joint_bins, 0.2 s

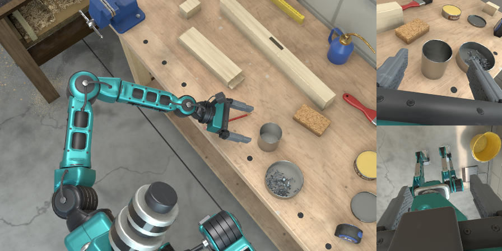R joints 134 34 -86 116 -44 98 -93, 269 -92 324, 0 0 -100, 0 -100 0, 94. L joints 106 54 -125 101 -10 2 -76, 582 160 136, 64 -65 -41, -71 -71 0, 94. Torso joints 208. Camera 172 -197 1364, 20 35 -92, 79 -61 -6

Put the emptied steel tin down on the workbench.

128 128 128 128 128 128 128 255 139 131 120 133 128 130 131 255 128
